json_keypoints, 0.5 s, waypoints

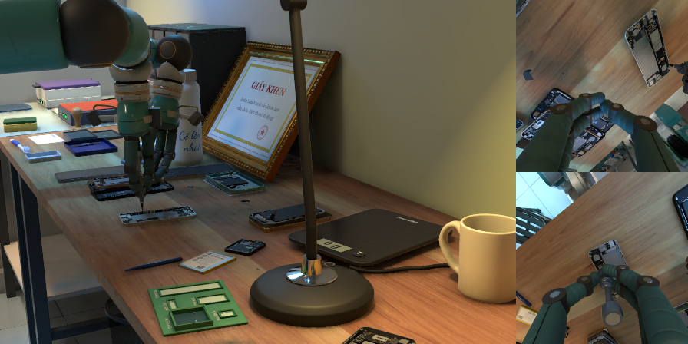R 513 -87 71, 0 0 -100, 51 86 0, 3, tips 0 -9 145, 12 9 146, -12 13 145. L 580 46 55, -29 -12 -95, -70 -65 29, 0, tips 0 6 145, 12 -4 146, -12 -3 146. Base. Camera 172 -1256 391, 43 87 -25, 90 -45 -2
{"right": {"points": [512.6, -86.0, 191.0, 506.6, -96.4, 71.0, 518.4, -76.6, 70.9], "thumb": [0.0, -9.5, 144.8], "index": [11.5, 8.6, 145.6], "middle": [-11.5, 12.9, 145.4]}, "left": {"points": [614.7, 59.6, 169.2, 573.4, 39.1, 57.9, 587.4, 52.2, 52.1], "thumb": [0.0, 5.7, 145.1], "index": [11.5, -3.9, 146.2], "middle": [-11.5, -3.2, 146.3]}, "base": [0.0, 0.0, 0.000]}

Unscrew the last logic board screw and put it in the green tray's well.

{"right": {"points": [514.3, -83.2, 190.8, 504.4, -82.8, 70.8, 524.4, -82.7, 70.8], "thumb": [0.0, 10.3, 134.0], "index": [11.5, -2.1, 140.8], "middle": [-11.5, -8.5, 135.0]}, "left": {"points": [614.6, 59.5, 168.7, 573.3, 39.0, 57.4, 587.3, 52.1, 51.7], "thumb": [0.0, 3.9, 144.4], "index": [11.5, -2.4, 145.4], "middle": [-11.5, -1.6, 145.9]}, "base": [0.2, 0.0, 0.000]}
